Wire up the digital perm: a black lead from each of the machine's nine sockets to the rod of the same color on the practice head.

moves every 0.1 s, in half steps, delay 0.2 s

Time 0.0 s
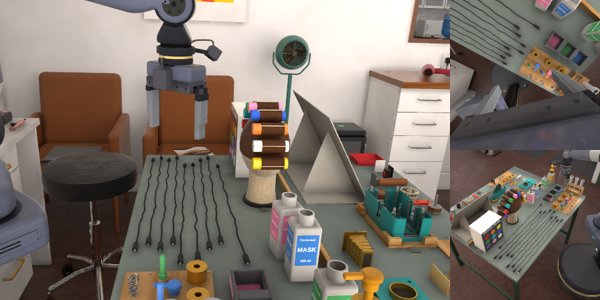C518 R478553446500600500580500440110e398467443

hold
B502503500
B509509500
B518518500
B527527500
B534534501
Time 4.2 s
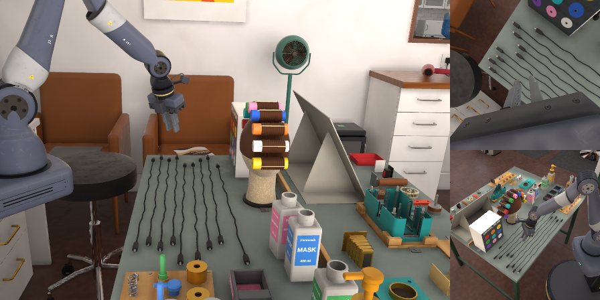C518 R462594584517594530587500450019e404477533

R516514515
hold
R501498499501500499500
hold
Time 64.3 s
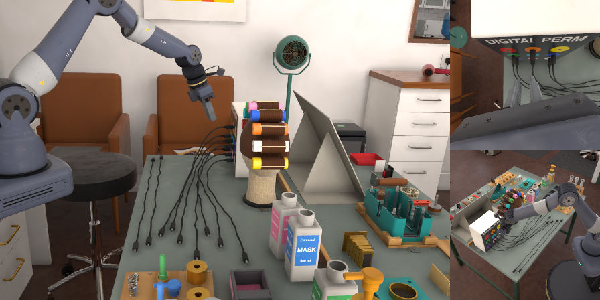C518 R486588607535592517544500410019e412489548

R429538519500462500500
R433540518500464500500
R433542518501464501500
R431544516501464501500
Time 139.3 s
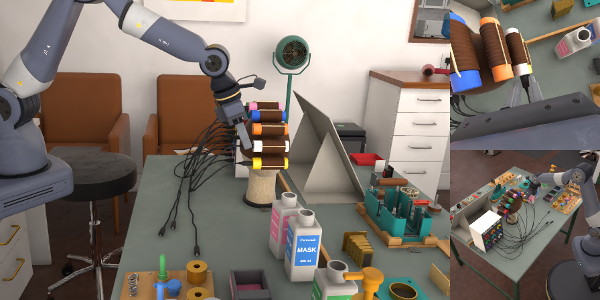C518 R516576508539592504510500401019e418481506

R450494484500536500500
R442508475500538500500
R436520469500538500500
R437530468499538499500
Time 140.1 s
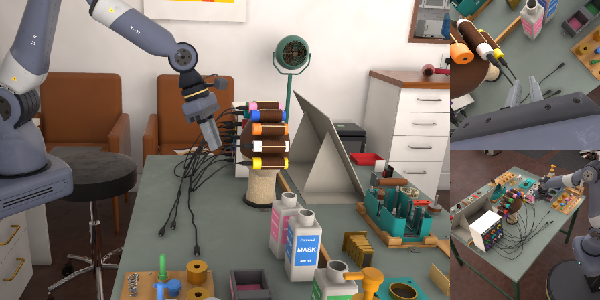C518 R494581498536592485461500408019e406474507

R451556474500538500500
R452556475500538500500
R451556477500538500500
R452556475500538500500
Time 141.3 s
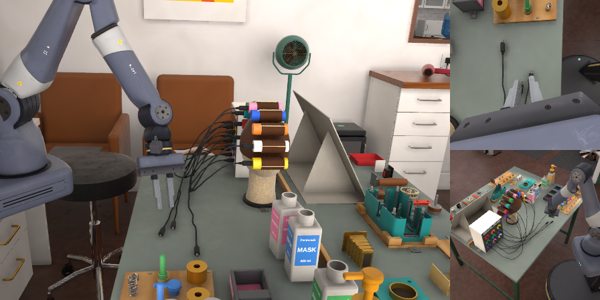C518 R466616484513592463405500468019e424485506

R497518500500522500500
hold
hold
hold
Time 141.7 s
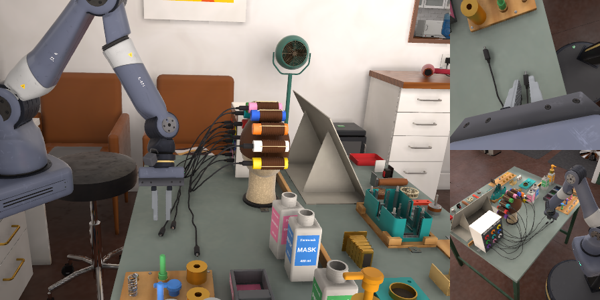C518 R464621483505592461401500488019e428489506

hold
R500520500500516500500
R501538499499530499500
R501538499499526499500
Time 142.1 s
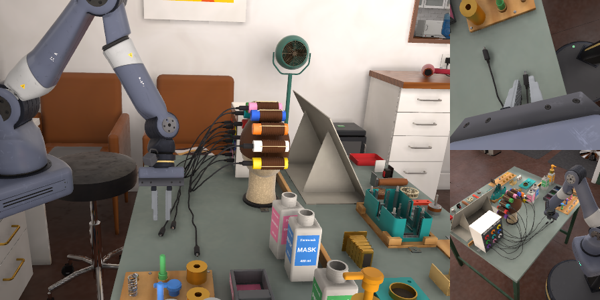C518 R464623483503592461400500493019e430491506

R500528500500516500500
R497516500
R499506499
hold
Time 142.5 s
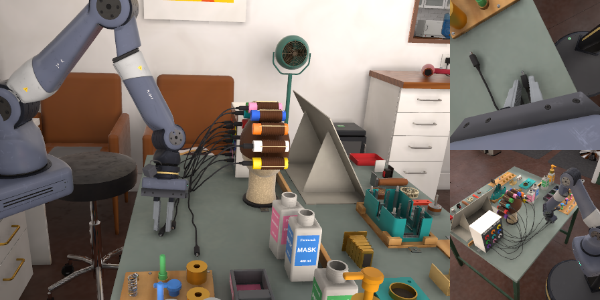C518 R465630483497592461400500507019e435497506

hold
R499500501500500500481
hold
hold
hold
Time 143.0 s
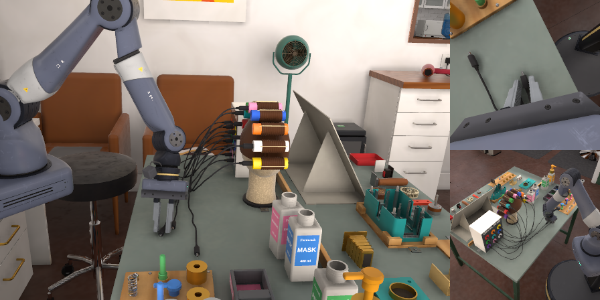C518 R465630483497592461400500507014e436497506

hold
hold
R500482500500484500500
R501464501500468500500
R509448508500460500500
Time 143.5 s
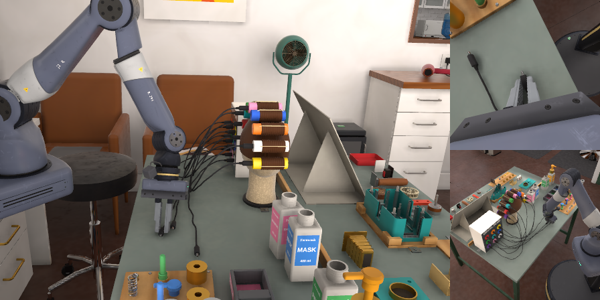C518 R465630483498592460400500505012e435496506

R516440515500462500500
R527434521500462500500
R535432529500462500500
R540434533500462500500
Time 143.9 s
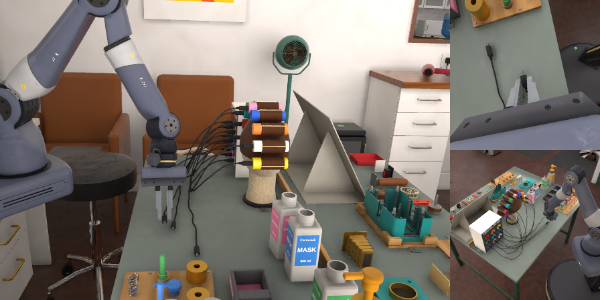C518 R468616486511592462404500473012e425486507

R543436536500460500500
R544436535500460500500
R543438533500462500500
R543436533500462500500
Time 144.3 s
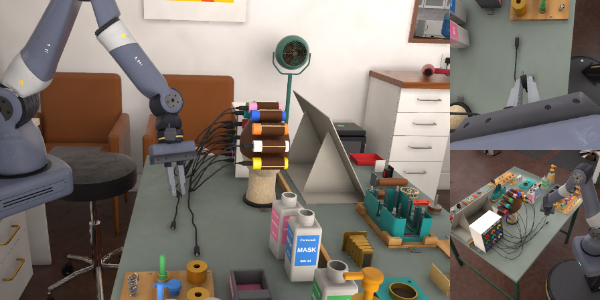C518 R478602494521592466415500447012e416479510

R541436535501462501500
R543436536501460501500
R543436536500460500500
R544438535501462499500
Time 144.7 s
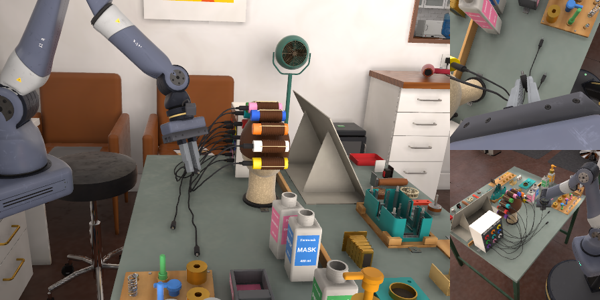C518 R486590500528592473431500427012e409475511

R544436535501462499500
R541440532500460500500
R540446531500460500500
R542458525500462500500
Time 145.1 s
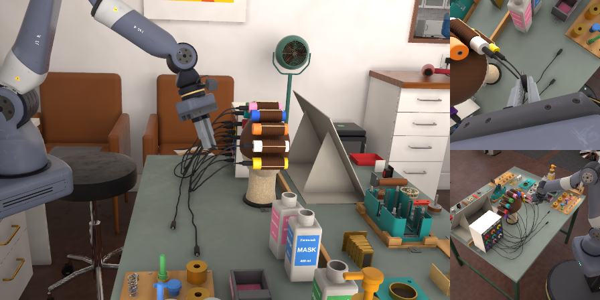C518 R495576508535592483455500411012e405473511

R542472519500462500500
R539490514500460500500
R533500508500462500500
R519502503501478499500
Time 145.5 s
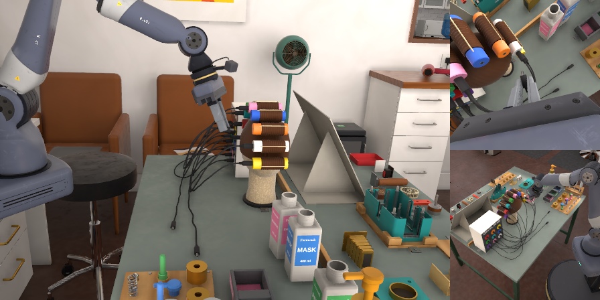C518 R504569513538592493483500402012e408475510

R506500500
hold
hold
R514500496497484500500
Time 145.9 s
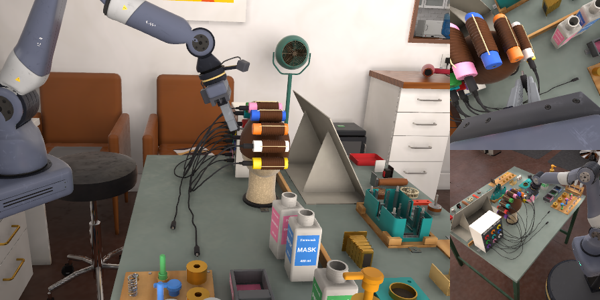C518 R508569514539592499496501400012e410476509

R527500494497470500500
R528500496500478500500
R524498500
R519498503
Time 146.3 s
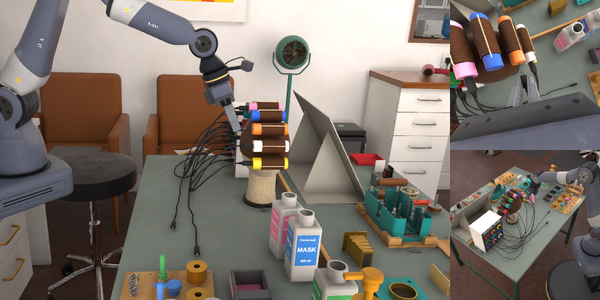C518 R512569513539592503509499400012e413478508

R516498503
R518500500
R521500500
R526500502
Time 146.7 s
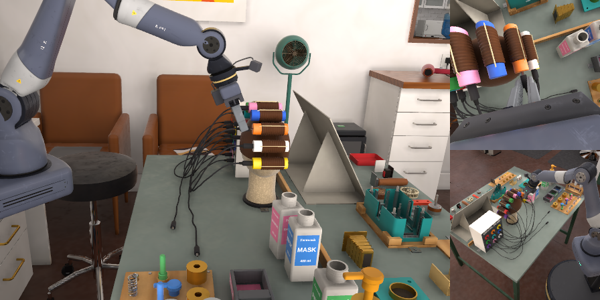C518 R515569514538592504511500401012e416479508

R531500501
hold
hold
hold
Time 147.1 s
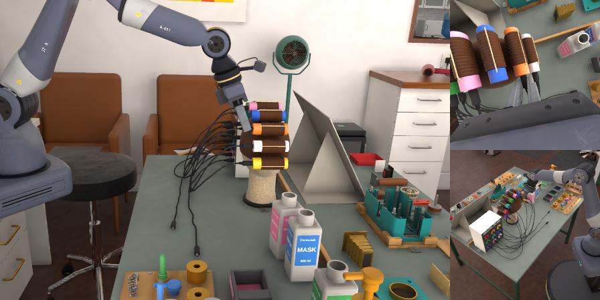C518 R516569514537593504511500401012e418481509

R511500499
R501500499500500494510
R499500499500500494507
hold
R496498499
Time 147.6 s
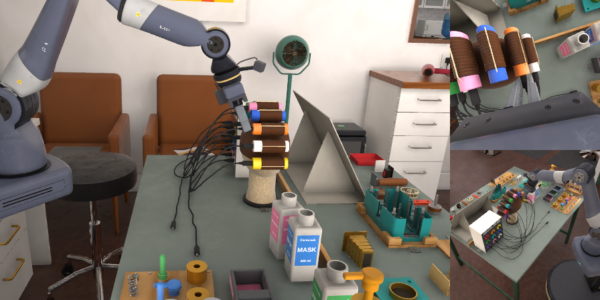C518 R517569514539592504511499401019e417480508

R496494499
R492478500
R483464498500504500500
R467466497500516500500
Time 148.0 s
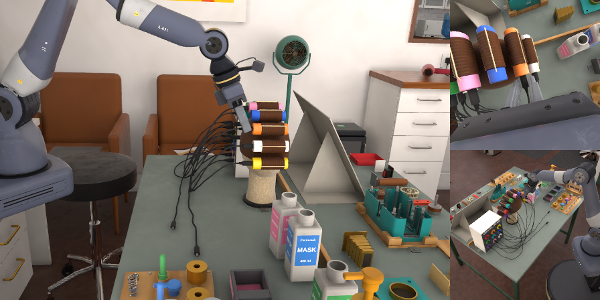C518 R516569513539592504511499401019e415479508

R450480493500530500500
R434494486500538500500
R424504480500540500500
R425524473500540500500
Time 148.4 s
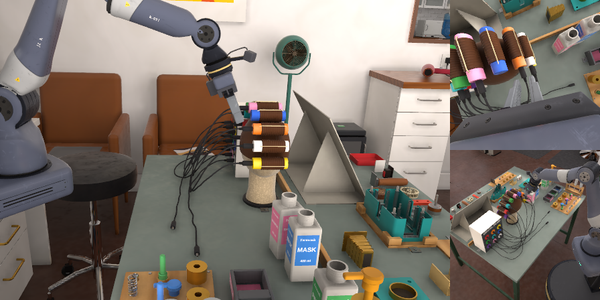C518 R506563512539592496492499400019e406474509

R433544467500540500500
R446560467500538500500
R453570471500538500500
R458576475501538501500
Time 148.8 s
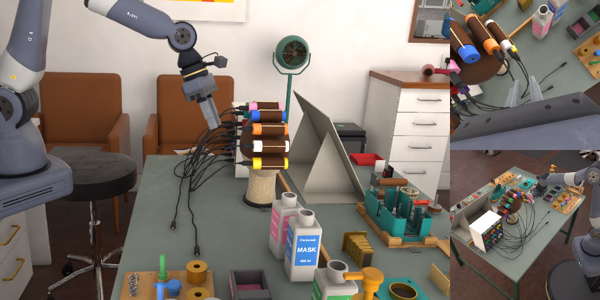C518 R492571505537592485463500407019e399471509

R461578478501540501500
R462578476500540500500
R462578476500540500500
R462576476500538500500
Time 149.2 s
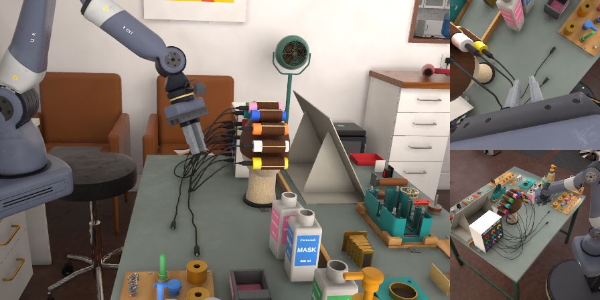C518 R484586501532592477441500419019e406474510

R462576476500538500500
R463574478500540500500
R466570480500540500500
R474564484500540500500
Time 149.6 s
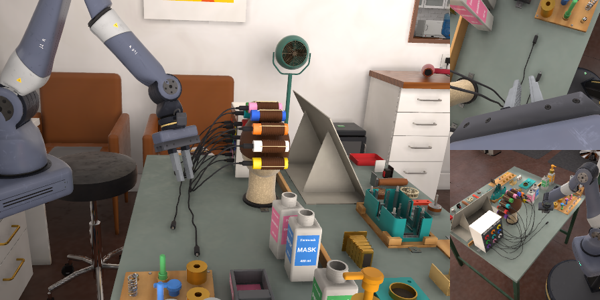C518 R476603496524592469421500439019e416480510

R478558488500538500500
R487548494500538500500
R494536497500536500500
R497520500500522500500
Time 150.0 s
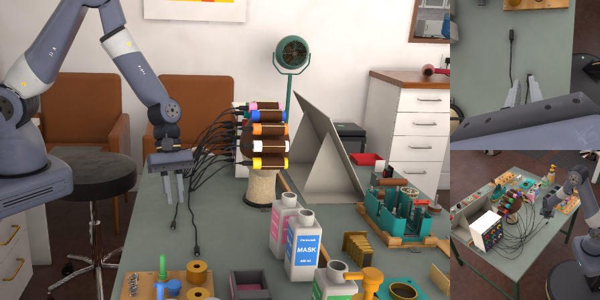C518 R471618492512592463405500468019e427488511

hold
hold
hold
R499500499
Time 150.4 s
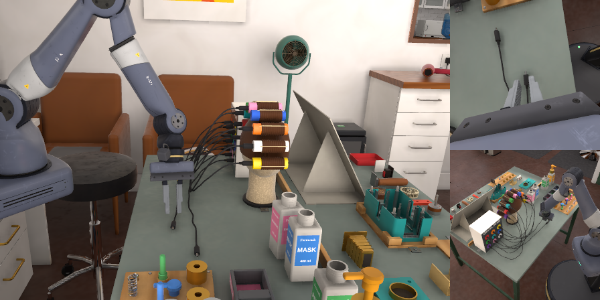C518 R471621492509592461402500478019e429490512

R499504499500504500500
R499522499501516499500
R500538500501528499500
R501540499500526500500
R499532499500518500500
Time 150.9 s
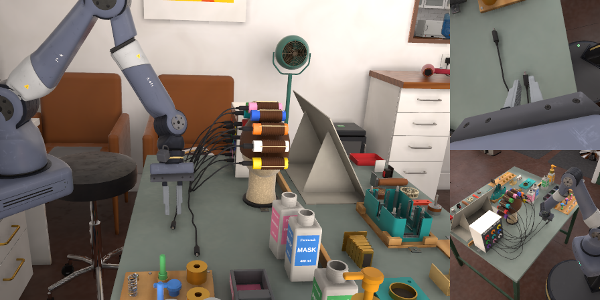C518 R471625492505592461401501489019e433494512

R497516500
R500504500
R500500500
hold
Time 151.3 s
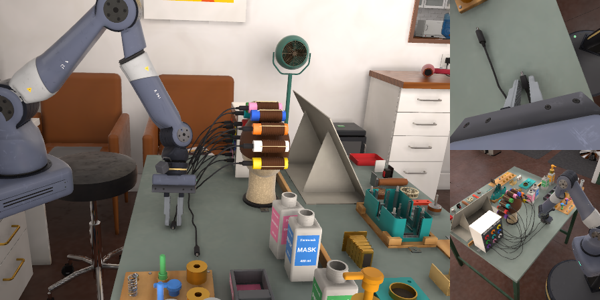C518 R471630492502592461400500497019e436498512

R497500500500500500481
hold
hold
R500498500
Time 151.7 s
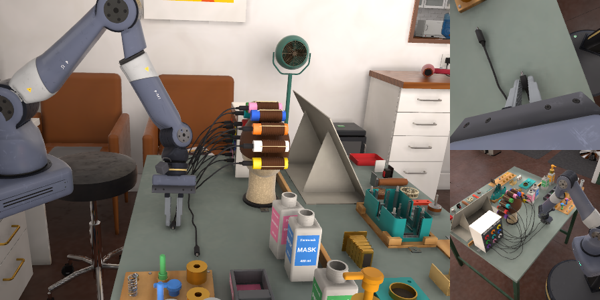C518 R470630492502592461400500497013e436498512

hold
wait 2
R499478501500486500500
R500454506500470500500
R502432515500464500500
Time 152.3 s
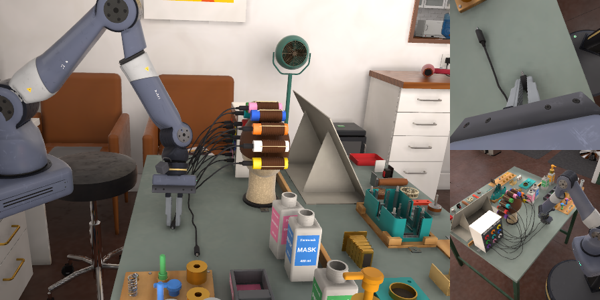C518 R471628492503592461400500493012e435496512

R507420528499464501500
R511414542499464501500
R511414550500462500500
R513416555500464500500
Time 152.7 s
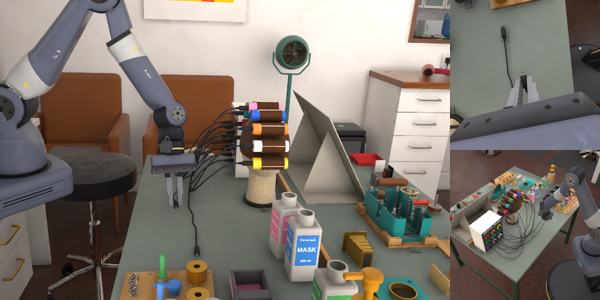C518 R473610499514592463407500463012e423484514

R514414556500464500500
R515414554500464500500
R514414553500464500500
R513416555501464501500
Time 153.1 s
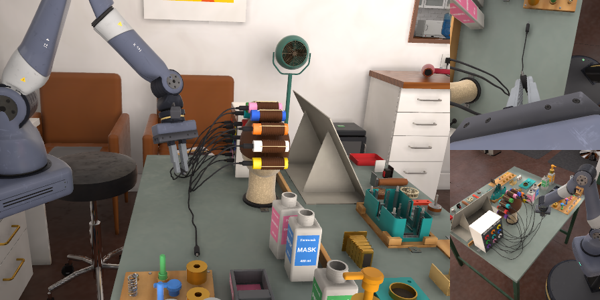C518 R475593510523592468419500442012e408475516

R513418555501464501500
R520420556500464500500
R526424561500464500500
R535434569500464500500
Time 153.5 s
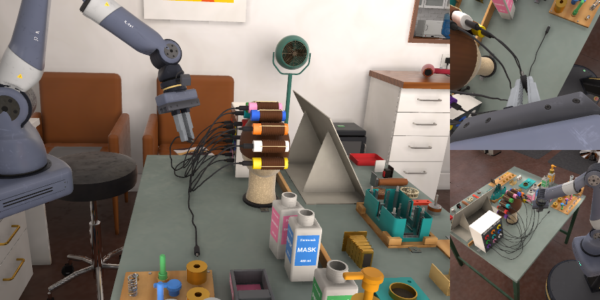C518 R479575522531592475437500422012e396470516

R543446574500462500500
R553460572500462500500
R559472566500464500500
R563486549500464500500
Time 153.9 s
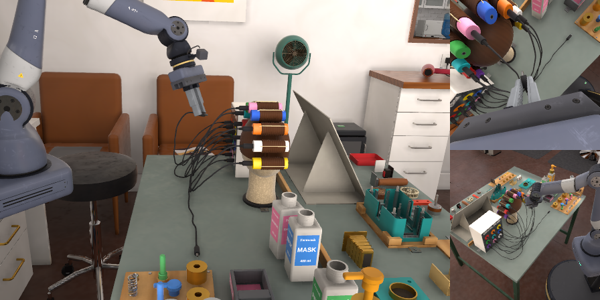C518 R488563538536592484461499408012e396471519

R565496532501464501500
R557502517501464501500
R544504508501466499500
R526504502500480497500
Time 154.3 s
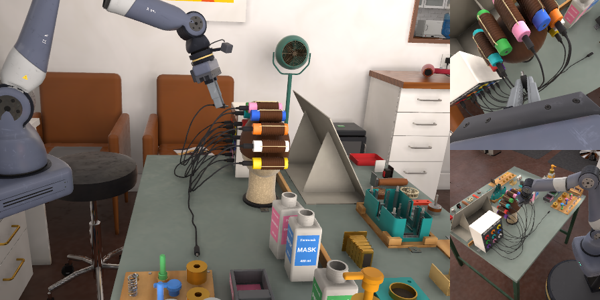C518 R501562546538593494487499401012e406475522

hold
R499498499500498500500
hold
hold
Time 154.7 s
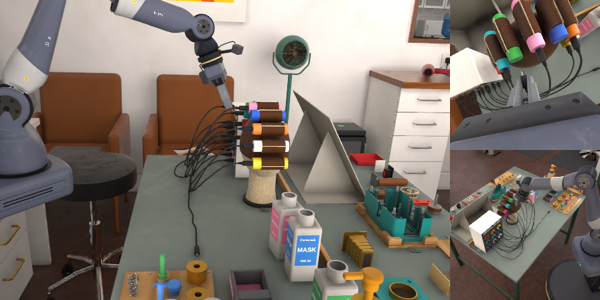C518 R504562546539592498497499400012e408476521

hold
R514500499500486500500
R528502499501474501500
R530502497503480500500
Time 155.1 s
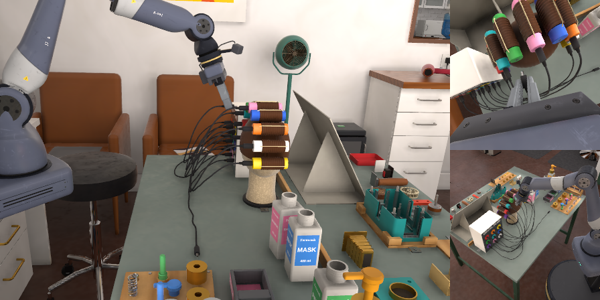C518 R505562546539592500501499400012e408476521

R523500499
R517498502
R516498501
R517500499
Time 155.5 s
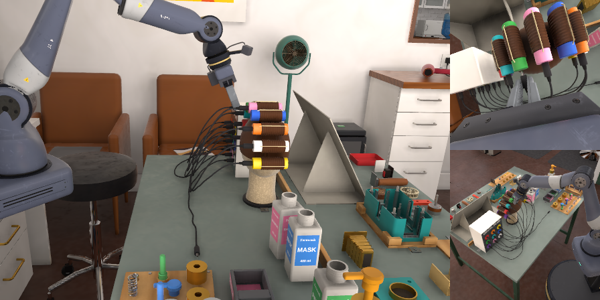C518 R511563546538592504510500400012e412478521

R521500500
R526500502
R526500502
R523500502
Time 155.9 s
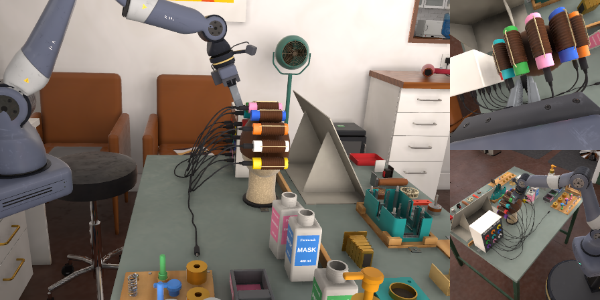C518 R513563546537593504510500400012e415480521

hold
hold
R510500501
R500500500500500494510
R499500499498500496507
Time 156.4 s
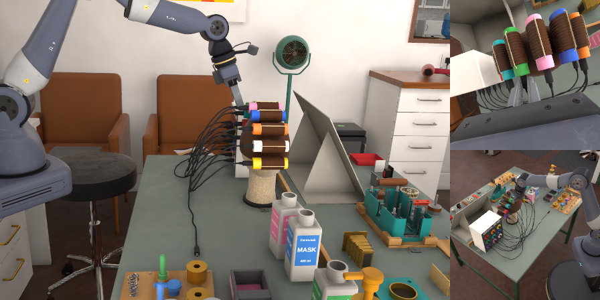C518 R513563546537593504510500400012e415480521

R499500499
R499500499501500499500
R496494499
R491478498
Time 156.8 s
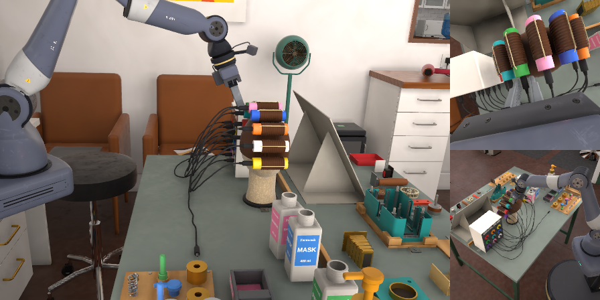C518 R513563546538592504510500400019e414480521

R483464495500502500500
R467466483500514500500
R450478466500526500500
R442498442500532500500
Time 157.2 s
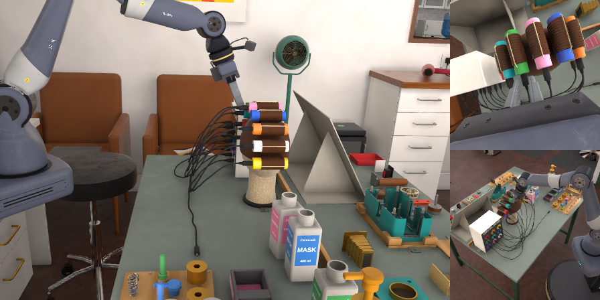C518 R509557545539592502506500400019e410477520

R439514421500534500500
R439524410500534500500
R442528409500534500500
R454540410499534501500
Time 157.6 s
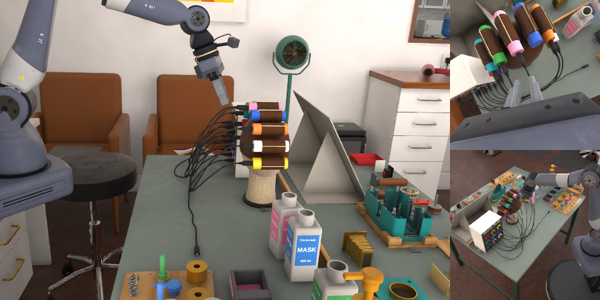C518 R499558532539592494485500401019e399471515

R467554411499534501500
R481566413499534499500
R492572417499534499500
R496574421500532500500
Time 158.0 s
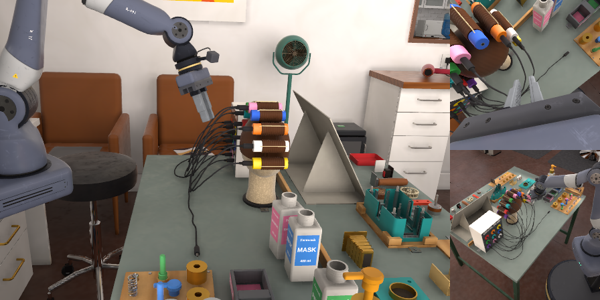C518 R490568513536592485460500408019e398470511

R496576418500532500500
R496576418499532501500
R497572419499532499500
R497572419499534499500
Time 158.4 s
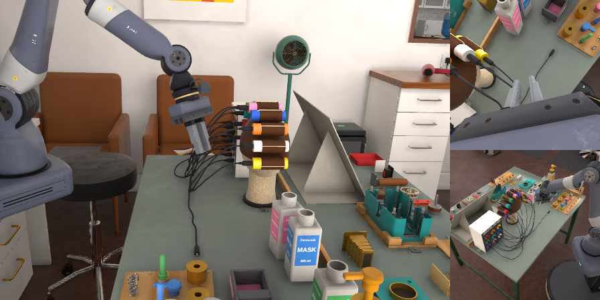C518 R489587493530592475437500423019e409475507

R496574418500534500500
R496574421500532500500
R495572422499532499500
R495566434499532499500
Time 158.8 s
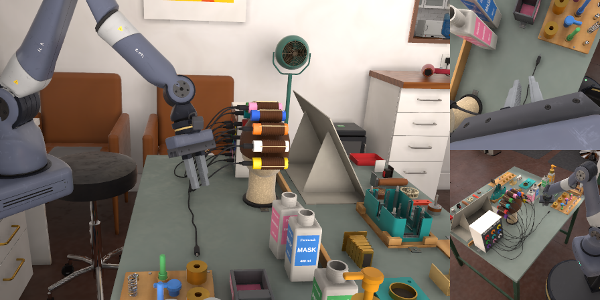C518 R489603475523592469420500441019e421484500

R497564446500534500500
R498556466499534499500
R498546485499530499500
R498526496500518500500
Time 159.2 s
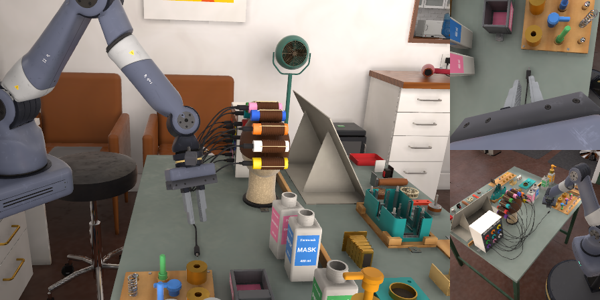C518 R488617463515592464407500463019e432494494

R500508500500506500500
hold
hold
hold
